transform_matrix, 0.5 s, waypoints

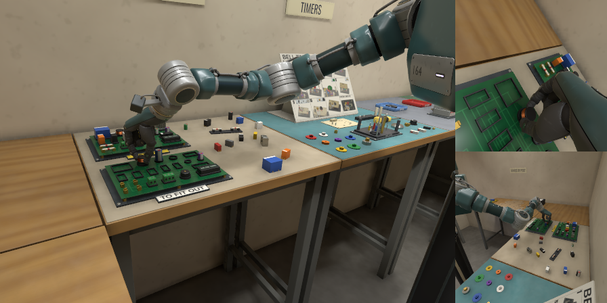R 673 -50 886, 1 -4 -100, 93 -36 2, 7, tips 16 32 124, 16 64 125, 6 45 63, -11 43 56, -22 42 51. Base. Camera 398 572 1178, 9 -92 -38, -99 -12 5
matrix: 0.358 0.934 0.008 0.673 0.933 -0.357 -0.045 -0.050 -0.039 0.024 -0.999 0.886; gripper: 0.007; thumb: 0.016 0.032 0.124; index: 0.016 0.064 0.125; middle: 0.006 0.045 0.063; ring: -0.011 0.043 0.056; little: -0.022 0.042 0.051
base: 0.000 0.000 0.000

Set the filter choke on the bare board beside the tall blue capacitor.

matrix: 0.358 0.934 0.007 0.672 0.933 -0.357 -0.045 -0.050 -0.039 0.023 -0.999 0.884; gripper: 0.000; thumb: 0.017 0.042 0.121; index: 0.017 0.055 0.122; little: -0.021 0.041 0.051
